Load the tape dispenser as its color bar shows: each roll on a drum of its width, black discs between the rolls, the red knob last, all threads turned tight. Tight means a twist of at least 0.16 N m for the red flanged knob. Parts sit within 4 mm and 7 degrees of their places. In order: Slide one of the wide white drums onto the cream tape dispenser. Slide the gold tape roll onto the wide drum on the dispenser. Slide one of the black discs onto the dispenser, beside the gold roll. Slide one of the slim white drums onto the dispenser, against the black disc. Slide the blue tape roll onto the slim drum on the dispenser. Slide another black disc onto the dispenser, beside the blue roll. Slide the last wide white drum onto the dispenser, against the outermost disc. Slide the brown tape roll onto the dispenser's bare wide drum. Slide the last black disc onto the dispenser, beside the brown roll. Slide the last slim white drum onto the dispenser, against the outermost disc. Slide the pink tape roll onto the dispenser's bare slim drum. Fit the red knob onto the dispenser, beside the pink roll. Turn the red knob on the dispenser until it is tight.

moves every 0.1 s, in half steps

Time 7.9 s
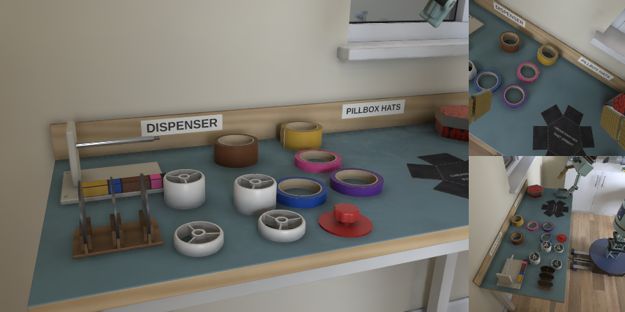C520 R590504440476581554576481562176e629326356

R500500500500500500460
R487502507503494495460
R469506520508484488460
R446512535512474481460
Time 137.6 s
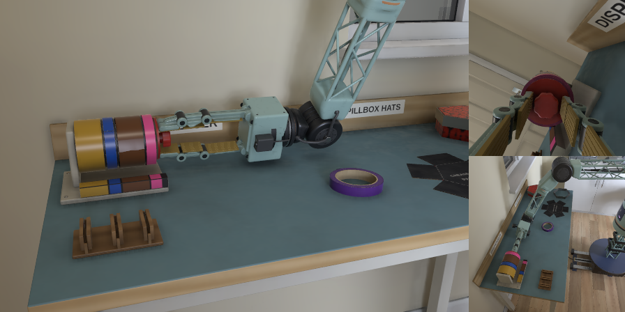C520 R466567468404500470489592536051e578468438

R500500500578500524500
R500500500576500523500
R500498500575500525500
R500500500575498525500
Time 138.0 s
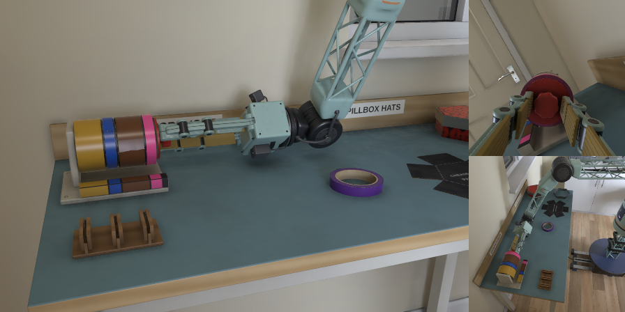C520 R466567468404500470475553581051e578467438

R500500500577498525500
R500500500575500525500
R500502500575500525500
R500500500575500525500
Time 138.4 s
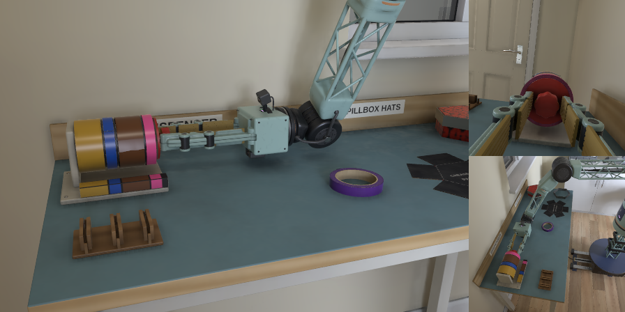C520 R466567468405500470470494595051e578468438

R500500500575500525500
R500500500578500524500
R500500500578500524500
R500500500575500525500
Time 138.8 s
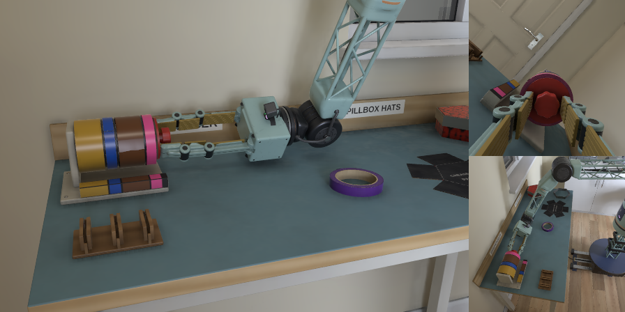C520 R466567468405500470477437574051e578467438

R500500500575500525500
R500500500575500525500
R500500500577500525500
R500500500577500525500
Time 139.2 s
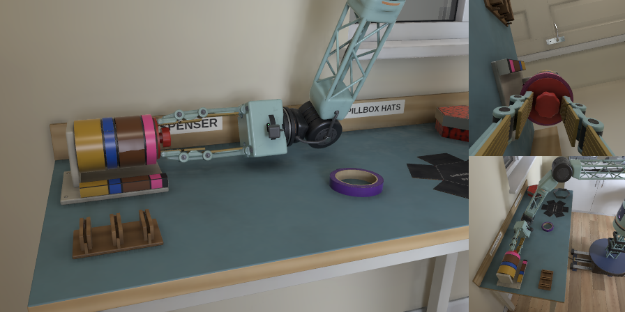C520 R466567468405500470492404525051e578468438

R500500500575500525500
R500500500576500523500
R500500500576500523500
R501498498556500517500
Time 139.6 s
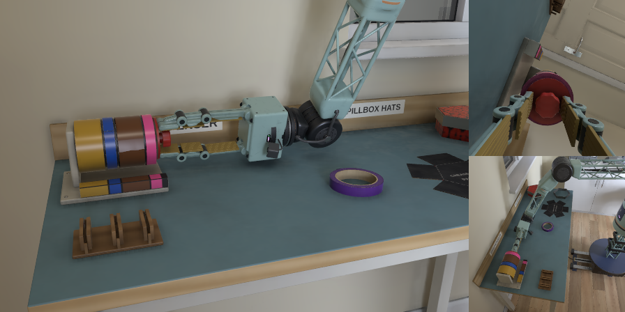C520 R466567468405500470509405469051e578467438

R500500500525500508500
hold
R500500500498500499483
hold
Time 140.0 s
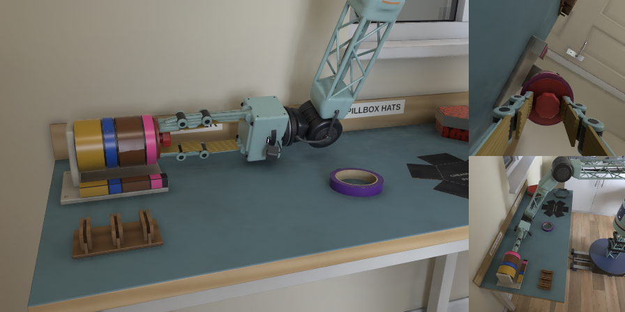C520 R466567468404500470511407464051e578467438

R500500500
hold
hold
hold
hold
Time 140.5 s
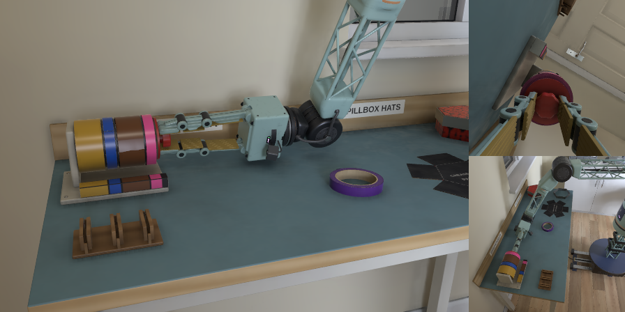C520 R466567468404500470511407464038e578467438

R500502500480500495500
R500502500448500483500
R500502500429500477500
R500502500422500476500
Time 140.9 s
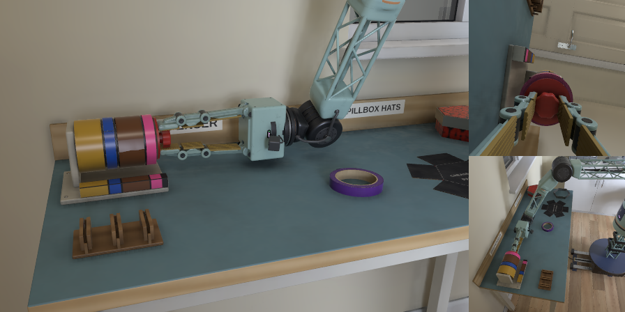C520 R466567468405500470501400497038e578467438

R500502500423500475500
R500502500425500475500
R500502500425500475500
R500502500423500475500
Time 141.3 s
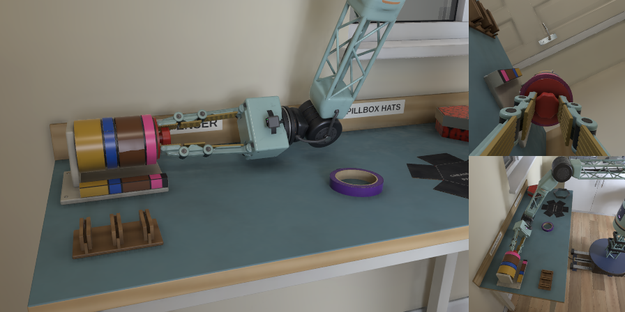C520 R466567468405500470481421559038e578467438

R500502500423500475500
R500502500423500475500
R500502500423500475500
R500502500425500475500
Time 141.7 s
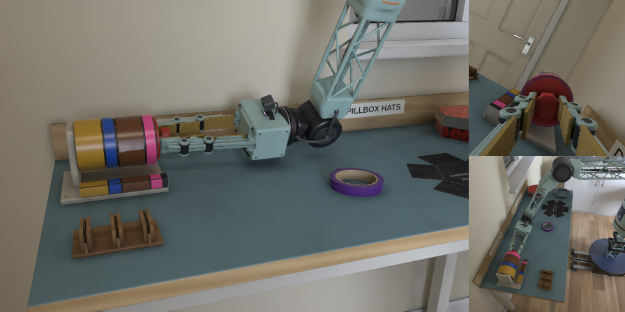C520 R466567468405500470471472592038e578467438

R500502500425500475500
R500502500423500475500
R500502500423500475500
R500502500425500475500
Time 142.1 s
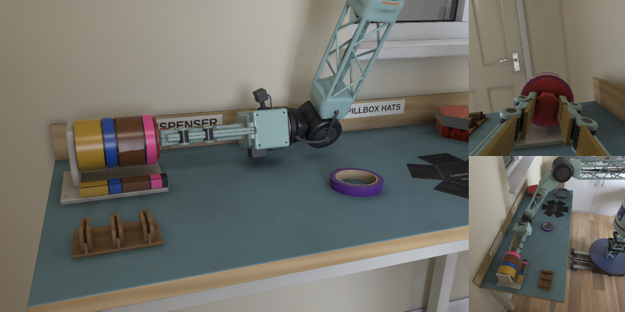C520 R466567468405500470472533590038e578468438

R500502500425500475500
R499502502423500475500
R499502502423500475500
R499502502423500475500
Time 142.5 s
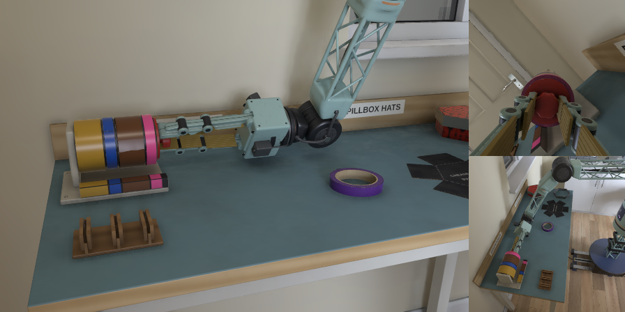C520 R466567468405500470482582555038e578468438

R498502499423500475500
R498502499423500475500
R499502502423500475500
R499502502425500475500
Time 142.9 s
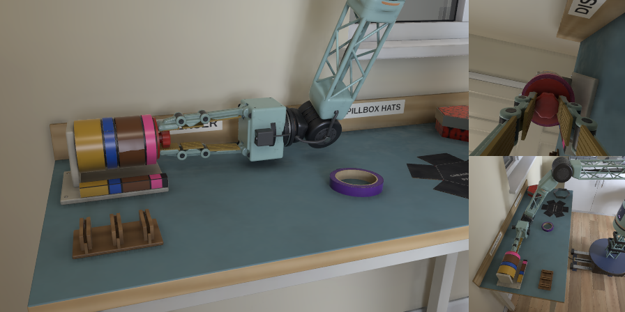C520 R466567468405500470500600499038e578468438

R499502502425500475500
R497502501445502481500
R497502501476502490500
hold
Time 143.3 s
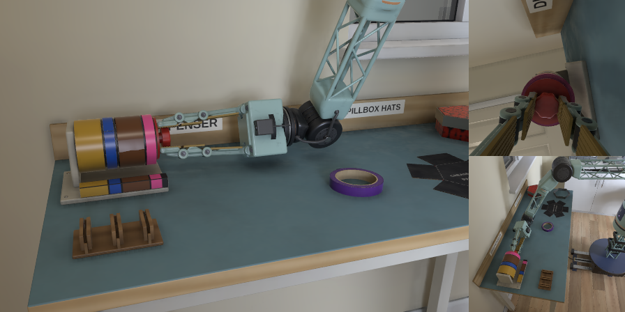C520 R466567468404500470510594467038e578467437

hold
R500500500500500500500
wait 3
R500500500500500500513
hold
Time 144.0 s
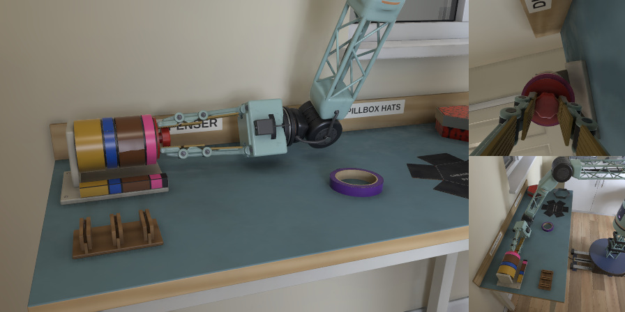C520 R466567468404500470510594466038e578467437

hold
hold
R500500500504500500500
R499502502531500509500
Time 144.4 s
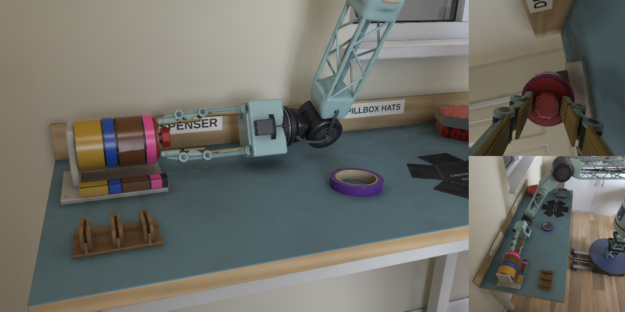C520 R466567468404500470509595471051e578467437

R499500502560500519500
R500502500571500523500
R500500500575500525500
R500500500575500525500
